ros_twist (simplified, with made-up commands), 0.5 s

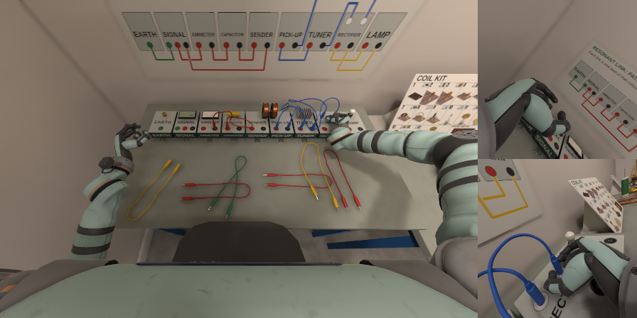R 640 -423 50, 88 23 -41, 25 -97 -1, 12, tips 15 22 90, 15 57 92, 6 37 60. L 434 291 200, 76 -65 0, -65 -76 -1, 11, tips 15 -23 90, 14 -57 91, 5 -37 62. Base. Head 0 55. Camera 106 0 576, 50 0 -87, 0 -100 0

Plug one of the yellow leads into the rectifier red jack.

right_twist: {linear: {x: -0.081, y: -0.018, z: 0.057}, angular: {x: 0.00, y: 0.00, z: 0.00}}
right_gripper: {position: 0.012}
right_thumb: {thumb_x: 0.000, thumb_y: 0.000, thumb_z: 0.000}
right_index: {index_x: 0.000, index_y: 0.000, index_z: 0.000}
right_middle: {middle_x: -0.001, middle_y: -0.002, middle_z: 0.003}
left_twist: {linear: {x: 0.000, y: 0.000, z: 0.000}, angular: {x: 0.00, y: 0.00, z: 0.00}}
left_gripper: {position: 0.012}
left_thumb: {thumb_x: 0.000, thumb_y: 0.000, thumb_z: 0.000}
left_index: {index_x: 0.000, index_y: 0.000, index_z: 0.000}
left_middle: {middle_x: 0.000, middle_y: 0.000, middle_z: 0.000}
cmd_vel: {linear: {x: 0.000, y: 0.000}, angular: {z: 0.000}}
head: {pan: 0.00, tilt: 0.00}
